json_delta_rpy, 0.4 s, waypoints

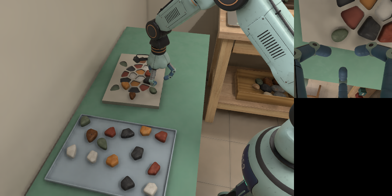R 433 -362 76, 0 -2 -100, -35 -94 2, 48, tips 0 -32 132, 28 16 133, -27 16 132. Base. Camera 382 474 765, 9 -72 -69, -99 -11 -1

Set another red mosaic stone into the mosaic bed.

{"arm": {"position": {"x": -14.8, "y": 125.0, "z": -0.1}, "rotation": {"roll": 0.9, "pitch": 0.2, "yaw": 25.3}, "thumb": {"thumb_x": 0.0, "thumb_y": -0.2, "thumb_z": 0.7}, "index": {"index_x": 0.5, "index_y": 0.2, "index_z": -0.1}, "middle": {"middle_x": 0.0, "middle_y": 0.1, "middle_z": -0.1}}}
